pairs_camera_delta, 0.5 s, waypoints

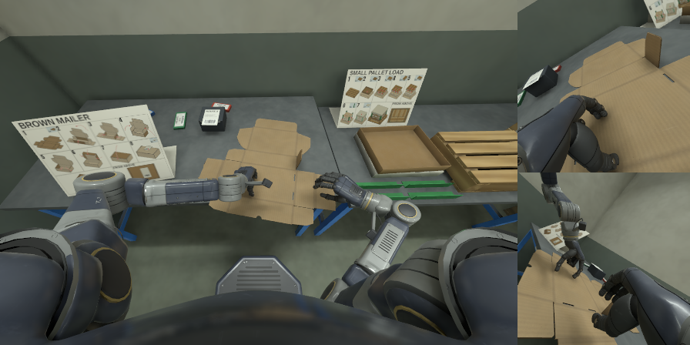R 225 66 630, -54 7 84, -60 -73 -32, 32, tips 15 24 124, 21 70 125, 4 70 125, -12 70 122, -28 72 109. L -23 51 718, 19 51 84, -3 86 -51, 68, tips 13 -5 124, 24 -85 125, 6 -90 125, -9 -40 66, -21 -39 59. Base. Head 0 57. Camera 649, 0 -54 -84

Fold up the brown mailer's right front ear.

R: position x=+3 y=+5 z=+36 rotation rx=-0.1 ry=-0.7 rz=-0.3 grip=+1 thumb thumb_x=+0 thumb_y=+0 thumb_z=+0 index index_x=+0 index_y=+0 index_z=+0 middle middle_x=+0 middle_y=+0 middle_z=+0 ring ring_x=+0 ring_y=+0 ring_z=+0 little little_x=+0 little_y=+1 little_z=+0 | L: position x=-3 y=+4 z=+12 rotation rx=+0.0 ry=-0.9 rz=-1.2 grip=-17 thumb thumb_x=+4 thumb_y=-17 thumb_z=+0 index index_x=+0 index_y=-1 index_z=+0 middle middle_x=-2 middle_y=+3 middle_z=+1 ring ring_x=+0 ring_y=+0 ring_z=+0 little little_x=+0 little_y=+0 little_z=+0 | base forward=+0 left=+0 turn_left=+0.0
